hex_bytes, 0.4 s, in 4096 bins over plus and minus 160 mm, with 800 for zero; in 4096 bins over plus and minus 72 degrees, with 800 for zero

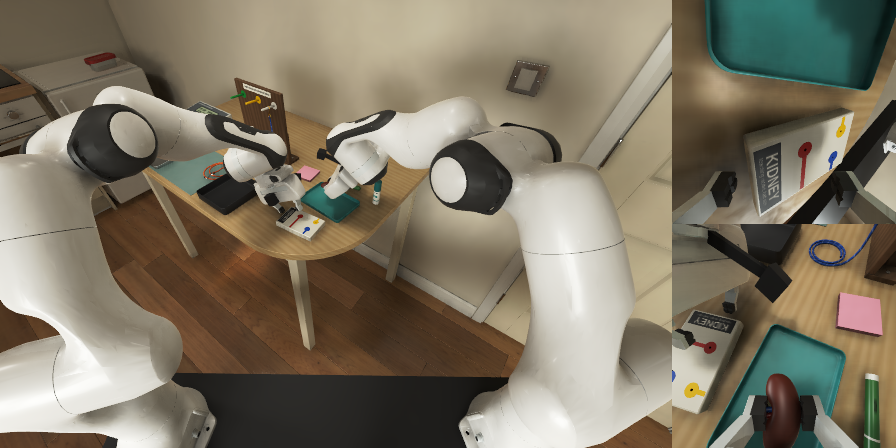R -22 626 811, -64 74 19, 28 0 96, 26. L -156 674 738, 44 86 -27, 73 -52 -44, 80. Camera 1516, 0 71 70, 100 0 0

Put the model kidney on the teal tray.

7617FC8AB800800800FFF7FE84D685800800800000
